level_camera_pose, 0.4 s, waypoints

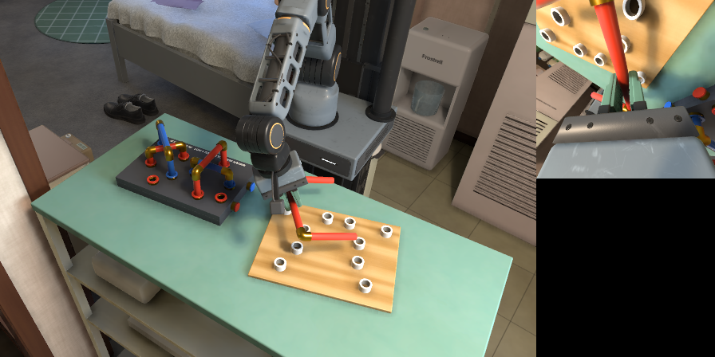R 67 677 704, 36 93 6, -92 36 -15, 14. Base. Camera 1623, 2 66 75, 100 -3 0
R517669426536593506408536485014 B500500500

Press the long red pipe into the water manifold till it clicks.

R508646428506597478404500473000
